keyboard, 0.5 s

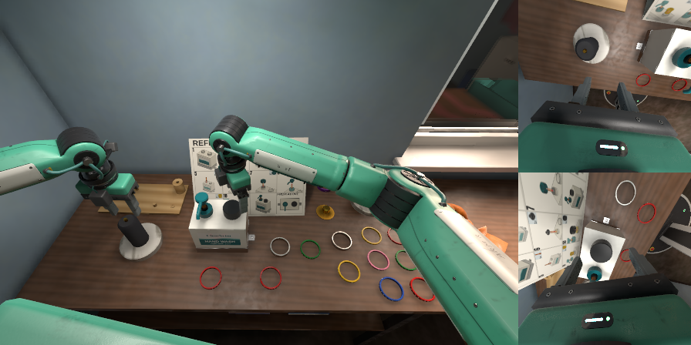R -62 506 408, 1 100 0, 43 0 -90, 90. L -352 499 352, 0 100 0, 100 0 -3, 51. Base. Camera 749, 0 71 70, 100 0 0

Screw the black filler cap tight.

R> d35 r43 s6
